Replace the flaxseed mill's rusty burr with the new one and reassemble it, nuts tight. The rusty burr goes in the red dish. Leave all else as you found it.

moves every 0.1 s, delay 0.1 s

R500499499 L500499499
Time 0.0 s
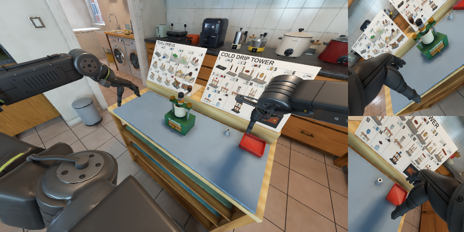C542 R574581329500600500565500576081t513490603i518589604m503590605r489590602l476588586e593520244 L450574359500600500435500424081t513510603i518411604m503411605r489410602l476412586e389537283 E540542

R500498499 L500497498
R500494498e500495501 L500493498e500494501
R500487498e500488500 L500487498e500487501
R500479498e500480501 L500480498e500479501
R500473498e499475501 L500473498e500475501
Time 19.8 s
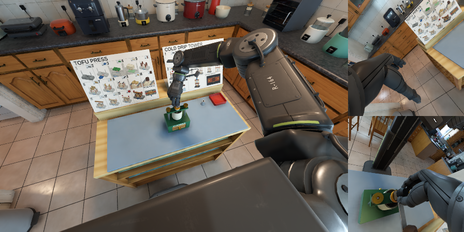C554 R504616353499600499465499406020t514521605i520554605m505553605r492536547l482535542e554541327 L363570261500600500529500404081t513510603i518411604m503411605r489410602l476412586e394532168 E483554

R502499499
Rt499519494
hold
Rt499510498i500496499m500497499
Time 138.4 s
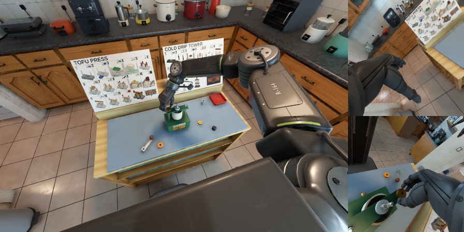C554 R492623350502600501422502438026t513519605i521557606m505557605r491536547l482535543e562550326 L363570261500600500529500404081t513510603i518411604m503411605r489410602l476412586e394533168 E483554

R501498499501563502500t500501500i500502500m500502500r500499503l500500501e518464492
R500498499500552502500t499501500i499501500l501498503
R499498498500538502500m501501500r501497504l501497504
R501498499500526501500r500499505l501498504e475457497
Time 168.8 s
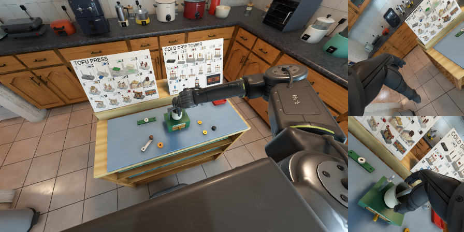C554 R504631354501600500469501595063t513502604i519578605m505578605r492534556l482533550e581559320 L363570261500600500529500404081t513510603i518411604m503411605r489410602l476412586e394532169 E483554

Ri500496500m500495500
Rt500501500i500496500m500495500
Ri500496500m500499500
Rt500501500i501500500
Rt500510500i500498500m500497500r500500499
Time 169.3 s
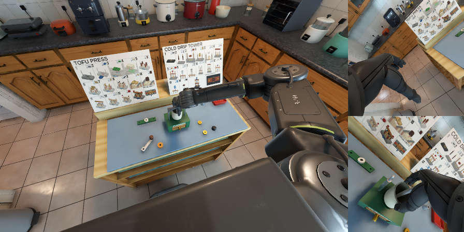C554 R504631354501600500469501595056t513504604i520573605m505573605r492534556l482533550e581559320 L363570261500600500529500404081t513510603i518411604m503411605r489410602l476412586e394532169 E483554

Rt500517499i500495500m500493499r500500497l501500498
Rt501521498i499492500m500491499
R501498500t501519498m500490498
R501489500t501519498i499490499m500489498r500500498l501500498
R501478499r500500498
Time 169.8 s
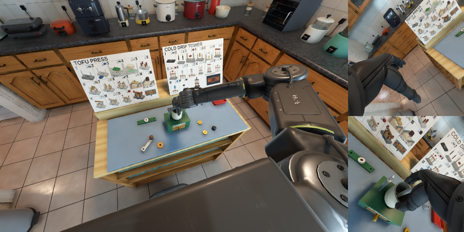C554 R504631354501600500469501595053t513508604i520573605m505573605r492534553l483533548e581559320 L362570261500600500529500404081t513510603i518411604m503411605r489410602l476412586e394532169 E483554

R501463499r500500498l500500498
R501453499i499491500r500500498l500500498
R501446499e507473497 Le499500501
R501444499r500500498l500500498e506471497
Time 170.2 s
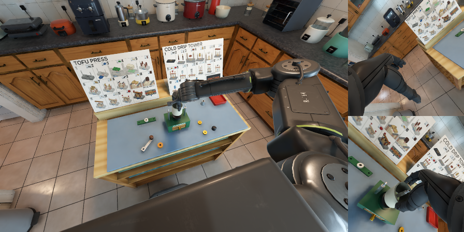C554 R504619354500600500469500595053t513507604i520572605m505573605r492534550l483533546e583555320 L363570261500600500529500404081t513510603i518411604m503411605r489410602l476412586e394532169 E483554

R500443499e504470497
R499444499
R490447496500500500500r499501498l500501499
R477452492e481465505
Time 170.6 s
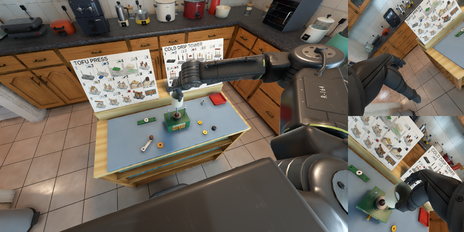C554 R503600354500600500469500595052t513507604i520572605m505573605r492534549l482533544e585545319 L363570261500600500529500404081t513510603i518411604m503411605r489410602l476412586e393532169 E483554

R457468485e457455511
R440484480e437454514
R428496476e422458512
R424500475e417472509
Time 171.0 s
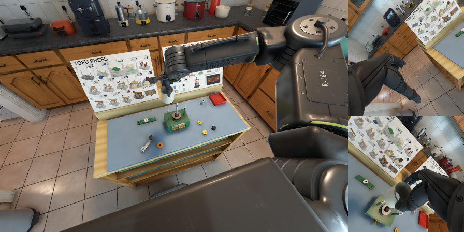C554 R488591349501600500469501595052t513507604i520572605m505573605r491535548l482534543e573533321 L362570261500600500529500404081t513510603i518411604m503411605r489410602l476412586e393532169 E483554

R424502474e419490506
R425504473e422504503
R426511473e423514499
R428519474e425519494
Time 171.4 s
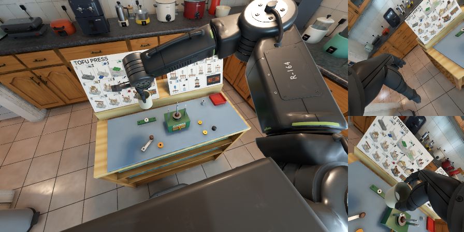C554 R463592341501600500470501595052t513507604i520572605m505573605r491535548l482534543e547527324 L363570261500600500529500404081t513510603i518411604m503411605r489410602l476412586e394532169 E483554

R434534477e429526490
R443547480e438542490
R457561485e457564494
R471570489e472583496 Le499501500
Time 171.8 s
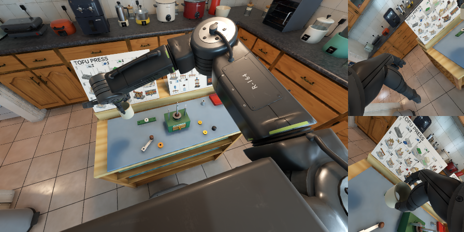C554 R441603334502600499470501595052t513507604i520572605m505573605r491535547l482534543e523534322 L363570261500600500529500404081t513510603i518411604m503411605r489410602l476412586e394532169 E483554

R485577493t502519498r500501499l500501500e488591494
R495580496e497593488
R500578498e502587482
R503573499e504579477
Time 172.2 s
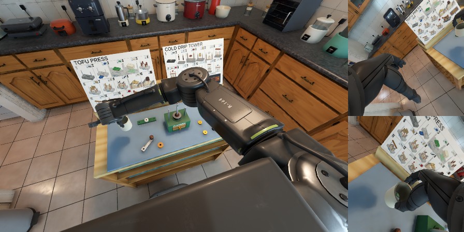C554 R435628331501600499469501595052t514507605i520572605m505573605r491535547l482535543e515562319 L363570261500600500529500404081t513510603i518411604m503411605r489410602l476412586e394532168 E483554

R504563499e504565475
R504552499e502549477
R504538500e501532482
R504526500e500521487
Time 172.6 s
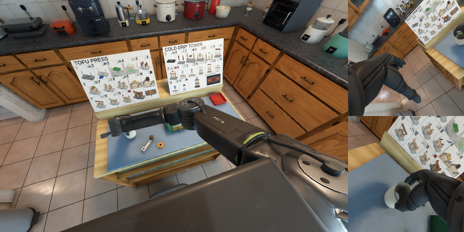C554 R435649331501600499469501595052t514507605i520572605m505573605r491535547l482535543e516584312 L363570261500600500529500404081t513510603i518411604m503411605r489410602l476412586e394533169 E483554

R503514500
hold
hold
R502501499
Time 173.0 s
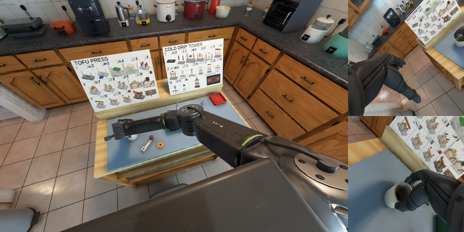C554 R435654332500600500469500595052t514507605i520572605m505573605r491535547l482535543e516590309 L363570261500600500529500404081t513510603i518411604m503411605r489410602l476412586e394533169 E483554

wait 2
Rt500510500i499495500m500495500
Rt500499500i500499500m500499500
Ri500501500m500501500
Rt500499500i500502500m500502500
Rt500498500i500502500m500502500
Rt500497500i500503500m500502500
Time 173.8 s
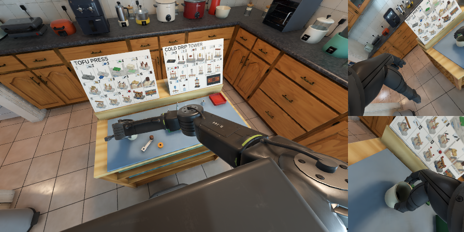C554 R435654331501600500469500595057t514505605i520575605m505575605r491535547l482535543e516590309 L363570261500600500529500404081t513510603i518411604m503411605r489410602l476412586e394532169 E483554

Rt500493500i500506500m500506500r500500502l500500501
Rt499494500i500505500m500505500r500499503l500498505
R501499500r500499506l500499503
hold
R501490500501499500500l501499502
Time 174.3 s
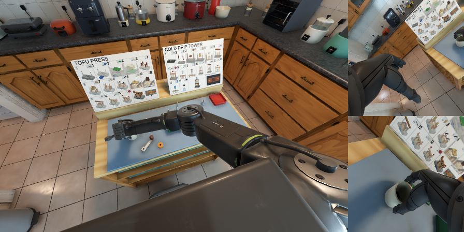C554 R435654331501600500469500595069t513498605i520580605m505580605r491534550l481533546e516590309 L363570261500600500529500404081t513510603i518411604m503411605r489410602l476412586e394533169 E483554

R501475499502497499500r500500502l501499503
R505458498506491497500r500500502
R511443495511481494500e515465527
R527444489517472491500r500500501l500500501e524446536
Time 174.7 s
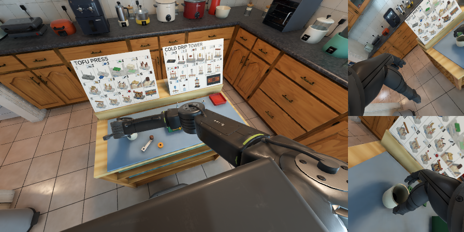C554 R435648331502600502466498594070t513498605i520580605m505580605r491534554l482532549e518588311 L363570261500600500529500404081t513510603i518411604m503411605r489410602l476412586e394533169 E483554

R548458483520467488500e537442537
R567475479520465486500e549452531
R579485476520466486500e558462524
R583490479520465486500e563469517
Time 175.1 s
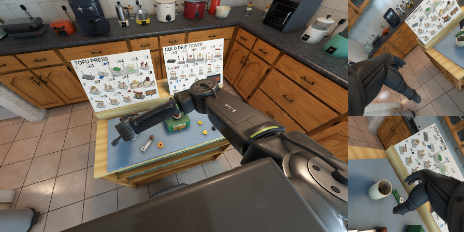C554 R448632328508596526436485575070t513498605i520580605m505580605r491534555l482532550e529571323 L363570261500600500529500404081t513510603i518411604m503411605r489410602l476412586e394533169 E483554

R585494485522463486500e571472511
R584498495522462485500e580476503
R584502506521463486500e598487490
R581506518520465487500e610497474
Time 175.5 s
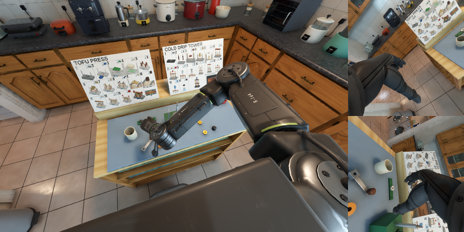C554 R474629324505585552409483537070t513498605i520580605m505580605r491534555l482532550e552561327 L363570261500600500529500404081t513510603i518411604m503411605r489410602l476412586e394533169 E483554

R577511529520466487500e614504458
R569513533519469488500e597507450
R557513532516474490500e573506453
R540510524511482493500e545502467
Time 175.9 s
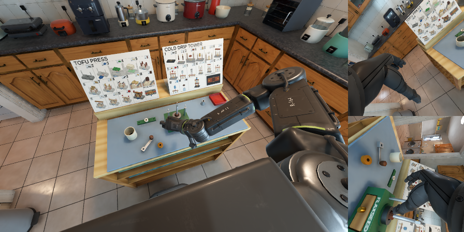C554 R498631332492571570400493496070t513498605i520580605m505580605r491534555l482532550e587561316 L362570261500600500529500404081t513510603i518411604m503411605r489410602l476412586e393533169 E483554

R522506514506490496500
hold
hold
hold
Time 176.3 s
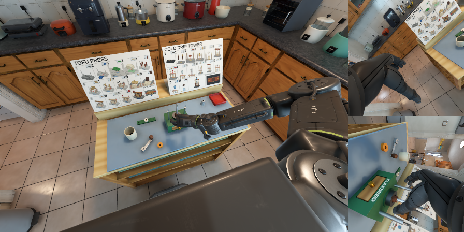C554 R508634339485565575402500480070t513498605i520580605m505580605r491534555l482532550e599562308 L362570261500600500529500404081t513510603i518411604m503411605r489410602l476412586e393533169 E483554

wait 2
Ri499501500m500495500
R501499500t500497500i497504500m499478493
Rt500494499i495507499m499461475
Rt500492499i494507499m500463462
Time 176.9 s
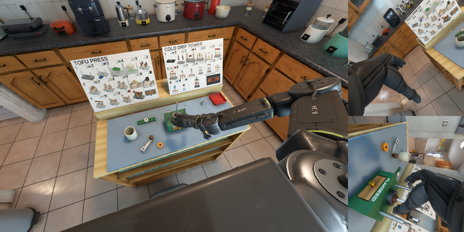C554 R508634339485565575402501480067t513497605i519582605m505573604r491534555l482532550e599562308 L362570261500600500529500404081t513510603i518411604m503411605r489410602l476412586e393533169 E483554

Rm501479466
hold
hold
Rm500500498
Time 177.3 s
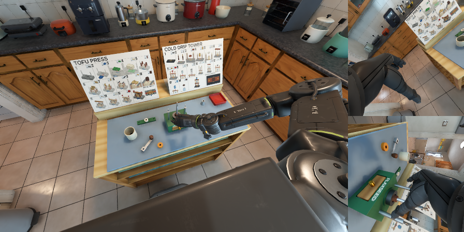C554 R508634339485565575402501480060t513490603i513587604m505537565r491534555l482532550e599561308 L362570261500600500529500404081t513510603i518411604m503411605r489410602l476412586e393533169 E483554

Rm500500499
R501500499t500506501i500498500
R500505502t500512501i500492501
R498510507t500512501i500490501
R497515511t500506501i500497500m500500499
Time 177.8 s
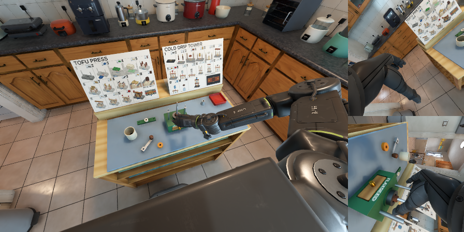C554 R508634339485565575402501480048t513498604i513579607m505537563r491534555l482532550e599562308 L362570261500600500529500404081t513510603i518411604m503411605r489410602l476412586e393533169 E483554

R496517512t500501500i500507498
R496518512t500503500i500504498
R496517512t500499500i500500499
R496514513t500507500l500501499
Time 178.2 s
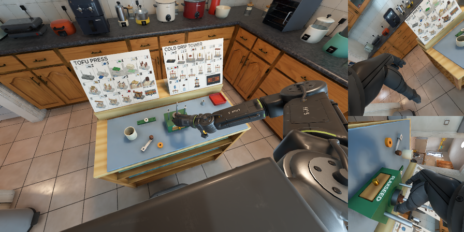C554 R507640344485565575402501480042t513502605i513577607m505537562r491534555l482532550e596565310 L362570261500600500529500404081t513510603i518411604m503411605r489410602l476412586e393533169 E483554

R496511514t500501500i500508498l501500500
R496508514i499505498m500500501
R496505515i499502499l500500501
R496503514t500507500m500500499r500500499l500500499
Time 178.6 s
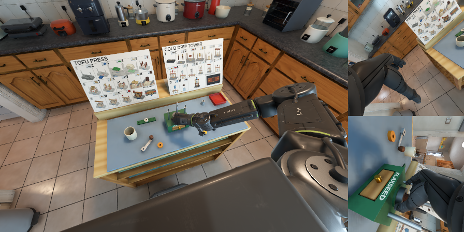C554 R505644348485565575402501480040t513504605i513576607m505537562r492534555l482533550e593568311 L362570261500600500529500404081t513510603i518411604m503411605r489410602l476412586e393533169 E483554

R497501512t500515500i500494501m500500497r500500497l500500498
R498500508t500499500i500511498m500499500r500500501l500500501
Ri500507498m500500501l500500501
Rt500502499r500500502
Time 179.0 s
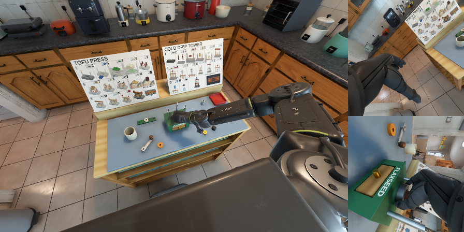C554 R504645352485565575402501480034t513509605i512577607m505536561r492534554l482533549e591569313 L362570261500600500529500404081t513510603i518411604m503411605r489410602l476412586e393533169 E483554

R500500500t500510499i500493501m500500498r500500498l500501498
Rt501518498i501487501l501500498
Rt500494500i500506498m500500501r500500501l500500501
Rt500504500i500508499m500500502r500500501l500500501
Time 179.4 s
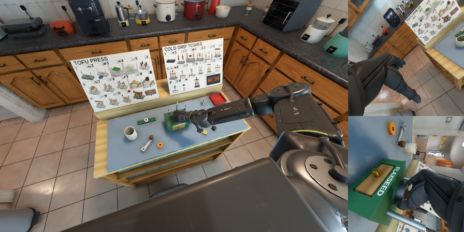C554 R504645353485565575402501480030t513511604i513572608m505536560r492534554l482533548e590569313 L362570261500600500529500404081t513510603i518411604m503411605r489410602l476412586e393533169 E483554

Rt500514498i500499500m500500499r500500499l500501500
Rt501524496i501486501l501500498
Rt501523495i501483500m500500497r500500498l501500498
Rt501522495i501485499m500500497r500500498l501500498
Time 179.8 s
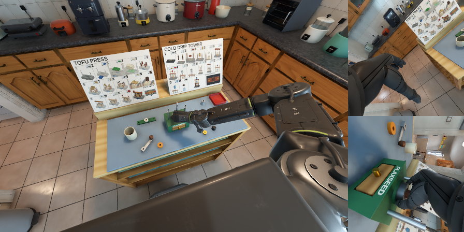C554 R504645353485565575402501480028t513514604i513573608m505536560r492534553l482533548e590569313 L362569261500600500529500404081t513510603i518411604m503411605r489410602l476412586e393533169 E483554

R499499499r500500498l500500498
R499497499m500500497r500500498
R499489499r500500498l500500498e500489503
R499477498m500500497r500500498
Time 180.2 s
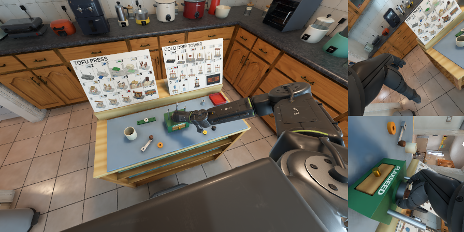C554 R504645353485565575402501480027t513514604i513572607m505536557r492534551l482533546e590569313 L362570261500600500529500404081t513510603i518411604m503411605r489410602l476412586e393533169 E483554

R499462499
R500451499t501522494i500481498m500500498r500501498l500501498
R501444499
R501442499
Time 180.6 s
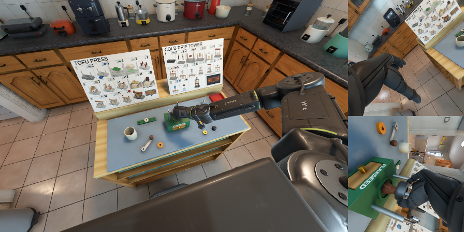C554 R504633353485565575402501480026t513517604i513574607m505536554r492534549l482534544e592561313 L363570261500600500529500404081t513510603i518411604m503411605r489410602l476412586e394533169 E483554

R501441500t501520495m500501499r500501499l500501499e511461493
R501442500e513467490
R503441502e514470487
R509444507500501500500e516475484
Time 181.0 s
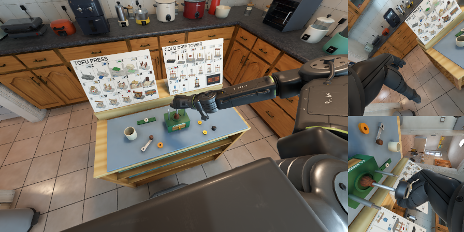C554 R504614353485565575402501480026t513517604i513574606m505537553r492535548l482535543e596548312 L362570261500600500529500404081t513510603i518411604m503411605r489410602l476412586e393533169 E483554

R525459522500507500500e520487481
R541477537500513501500e524502478
R554492549500517501500e521509480
R560500553501518500500e516511484
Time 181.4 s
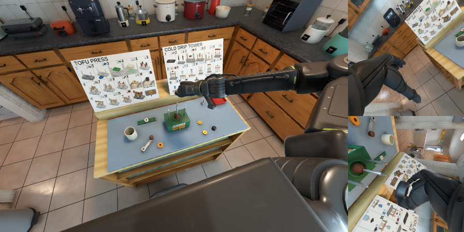C554 R513602361491565576401500488026t513517604i513574606m505537553r492535548l482535543e602543306 L362570261500600500529500404081t513510603i518411604m503411605r489410602l476412586e393533169 E483554

R562504554501519500500e513509487
R561509553501519500500
R558517551500521500500
R553527548500523500500
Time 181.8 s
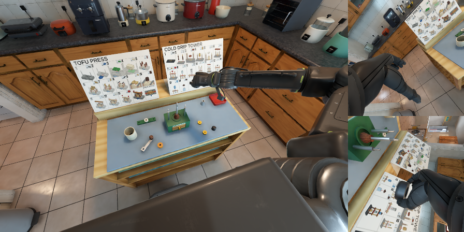C554 R533604379507565576400500510026t513517604i513574606m505537553r492535548l482535543e606546301 L362570261500600500529500404081t513510603i518411604m503411605r489410602l476412586e393533169 E483554

R545540542501523499500
R537552534501522499500
R527562524501520500500
R518567515501519500500
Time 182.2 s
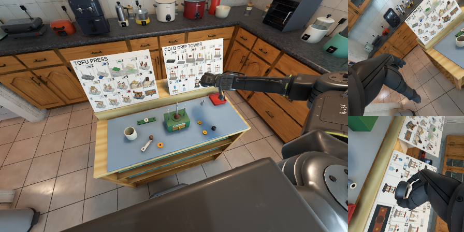C554 R549618393527565571406501534026t513517604i513574606m505537553r492535548l482535543e604554304 L362570261500600500529500404081t513510603i518411604m503411605r489410602l476412586e393533169 E483554

R509570507501518500500e475547513
R503570502501517500500e472547511
R499563500501514500500e472542509
R498551498501511500500e475536506
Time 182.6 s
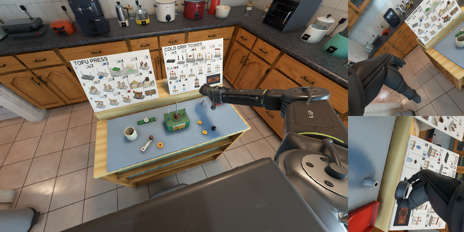C554 R553641397541565565415501553026t514517604i513574606m505537553r492535548l482535543e597568308 L362570261500600500529500404081t513510603i518411604m503411605r489410602l476412586e393533169 E483554

R498532498501507500500
hold
hold
R499501498t500520495r499501499
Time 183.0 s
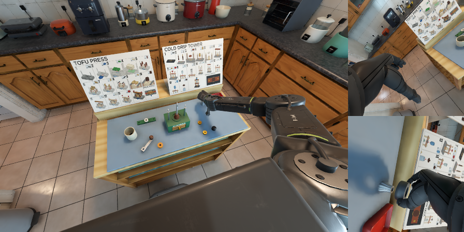C554 R553652396546564561420500559026t514517604i513574606m505537553r492535548l482535543e590578309 L363570261500600500529500404081t513510603i518411604m503411605r489410602l476412586e393533168 E483554

hold
hold
R502502497502500499500
R503505495503500497500
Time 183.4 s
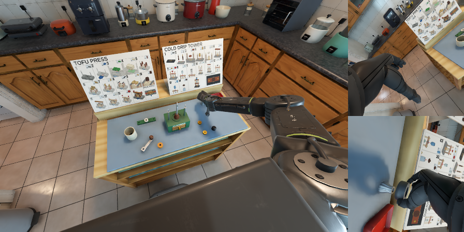C554 R552652396546564562420500559026t513517604i513574606m505537553r491536547l482535543e590578309 L362570261500600500529500404081t513510603i518411604m503411605r489410602l476412586e393533169 E483554

R504510493504500497500
R503513494503500497500
R502516495502500498500
R501517497
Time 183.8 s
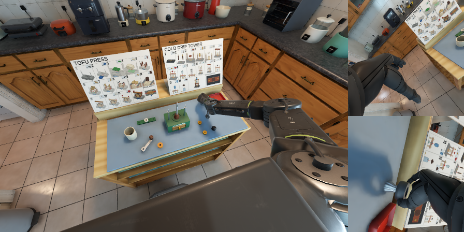C554 R554656395548560564420501559026t513517604i513574606m505537553r491536547l482535543e590581308 L362570261500600500529500404081t513510603i518411604m503411605r489410602l476412586e393533169 E483554

R500517498
R500516499
R500514499
R501511499
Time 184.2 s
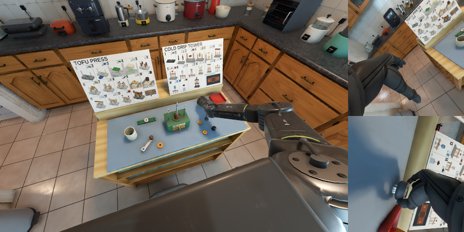C554 R554661394548560564420501560026t513517604i513574606m505537553r491536547l482535543e587585308 L362570261500600500529500404081t513510603i518411604m503411605r489410602l476412586e393533169 E483554

R501506499
hold
hold
hold
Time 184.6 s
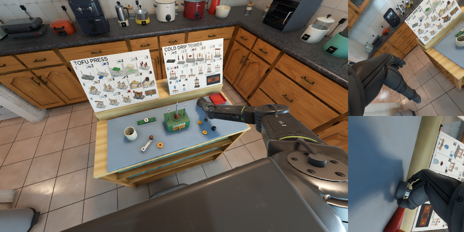C554 R554664394548560564420501559026t513517604i513574606m505537553r491536547l482535543e585587308 L362570261500600500529500404081t513510603i518411604m503411605r489410602l476412586e393533169 E483554

R500500499t500516497i501484500
Rt500505499i501495500
R500499499t500499500i500501500
Ri500501500
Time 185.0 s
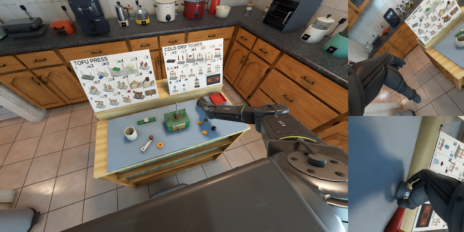C554 R554664394548560564420501560027t512516604i513575606m505537553r491536547l482535543e585587308 L362570261500600500529500404081t513510603i518411604m503411605r489410602l476412586e393533169 E483554

Rt500498500i499501501
R501499499t500498500i499502501
Rt500496500i500503500
Rt500497500
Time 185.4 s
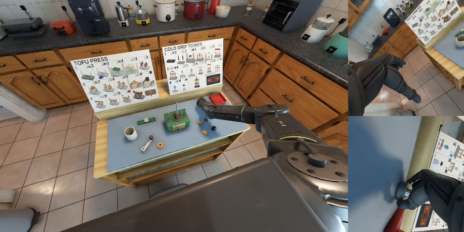C554 R554664394548560564420501559031t512514604i512578607m505537553r491536547l482535543e585587308 L362570261500600500529500404081t513510603i518411604m503411605r489410602l476412586e393533169 E483554

hold
Rt500497500m500500502r500500501l500500501
R500497498t500492500i500502499m500500505r500499504l500499503
R497488495t500491500r501497504l501497504
R495475492500499500500i500501499m500500505r500499504l500499503
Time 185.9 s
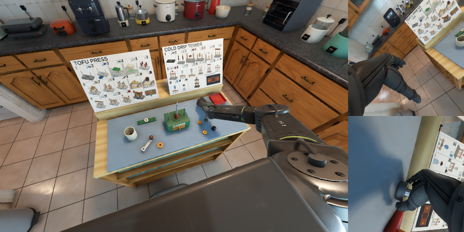C554 R554664394548560564420501559039t512507604i513579607m505537556r491535549l481534545e585587308 L362570261500600500529500404081t513510603i518411604m503411605r489410602l476412586e393533169 E483554

R494457491500496500500i500501499m500499504r500501503e524470500
R496442490500492500500i500501498m500499504r500500503l500500501e532460496
R497433483499487501500i500501498r500500502l501500501e539453490
R497433472498483501500i500499498l501500501
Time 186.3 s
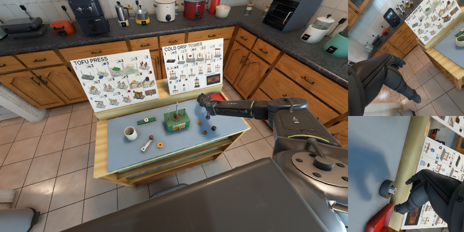C554 R552649391545560567417501555042t512502604i513577607m505536561r492535553l481533547e592579307 L362570261500600500529500404081t513510603i518411604m503411605r489410602l476412586e393533169 E483554

R494447453498480501500r500500501l500500501
R491464436499480501500l500500501
R489479424499480501500l500500501
R487486420499480501500r500499501l500500501
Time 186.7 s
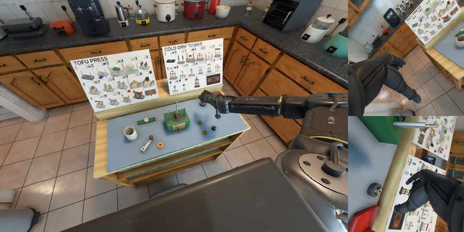C554 R549633376529561574407501536042t512502604i513577605m505536562r492534554l482533548e606566299 L362570261500600500529500404081t513510603i518411604m503411605r489410602l476412586e393533169 E483554

R482489420498479501500l500500501
R474492423498478501500
R460497433498477501500
R446502446498477501500l501500501
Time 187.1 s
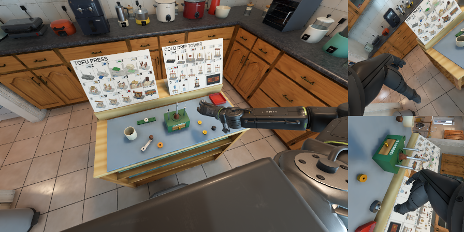C554 R541629350511562577401501513042t512502604i513577605m505536562r492534555l482533549e615561287 L362570261500600500529500404081t513510603i518411604m503411605r489410602l476412586e393533169 E483554

R434508464498478501500e479516530
R428511480498480501500e468522542
R435512492499483500500
R448510498499487500500
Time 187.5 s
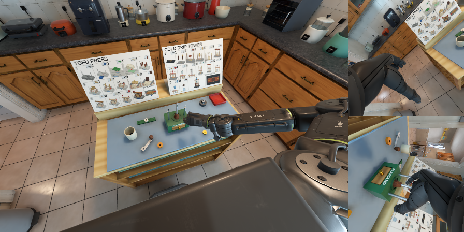C554 R519632339492564577401500489042t512502604i513577605m505536562r492533555l482533550e611565294 L362570261500600500529500404081t513510603i518411604m503411605r489410602l476412586e393533169 E483554

R469506499
R486502499
hold
hold
